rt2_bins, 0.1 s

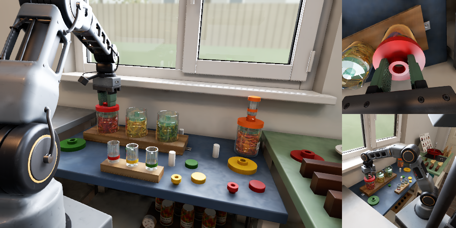R 519 197 148, 0 0 -100, 1 100 0, 32. Base. Camera -116 -356 338, 88 38 -27, 41 -91 5

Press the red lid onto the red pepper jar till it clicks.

0 128 128 129 128 128 128 141 128 128 128
